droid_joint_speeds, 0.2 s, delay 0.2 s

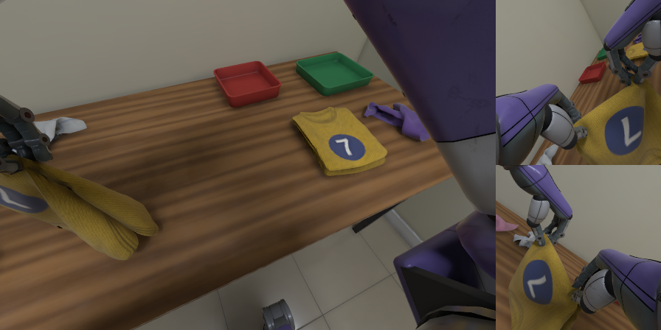R joints 153 -7 -87 109 77 -100 115, 387 157 271, 17 -1 -99, 99 -3 17, 0, tips 17 46 121, 22 60 126, 5 57 125, -12 50 122. L joints 136 84 -82 114 112 -63 -14, 467 269 271, 12 -13 -99, -68 71 -17, 0, tips 20 -43 122, 21 -60 126, 5 -57 126, -13 -51 122. Torso joints 343. Base. Head -23 53. Camera 178 -28 433, 55 -23 -80, -38 -92 0

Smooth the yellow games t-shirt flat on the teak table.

[0.00, -0.01, 0.00, -0.01, 0.00, 0.00, 0.00, 1.00, 0.000, 0.000, 0.000, 0.000, 0.000, 0.000, 0.000, 0.000, 0.000, 0.000, 0.000, 0.000, 0.00, 0.01, 0.00, -0.01, 0.01, -0.01, -0.02, 1.00, 0.000, 0.000, 0.000, 0.000, 0.000, 0.000, 0.000, 0.000, 0.000, 0.000, 0.000, 0.000, 0.000, 0.000, 0.000, 0.00, 0.00, 0.00]
